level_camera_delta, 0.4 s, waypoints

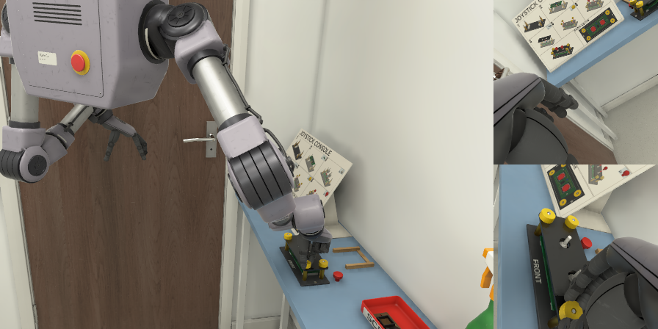R 198 618 978, -1 100 -1, 43 1 90, 17, tips 15 31 124, 22 62 125, 5 63 125, -12 41 57, -27 39 53. L -373 465 1307, 0 100 0, -94 0 -34, 96, tips 15 12 123, 26 -105 124, 5 -106 125, -16 -106 122, -40 -102 103. Base. Camera 1484, 2 34 94, 100 -6 0

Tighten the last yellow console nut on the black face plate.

R501500502500587499485t503519494i499489496m500491496r500501498l500501498 L500500500 B500500500
